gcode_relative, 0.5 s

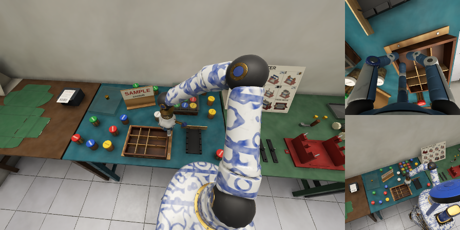R 411 211 86, 0 -2 -100, -66 75 -2, 20, tips 0 -18 147, 16 9 147, -16 9 147. Base. Camera 13 157 794, 58 5 -81, 8 -100 0

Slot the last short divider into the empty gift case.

G91 G1 X24.6 Y-61.9 Z0.2 A0.4 B-0.5 C20.9 S20.1
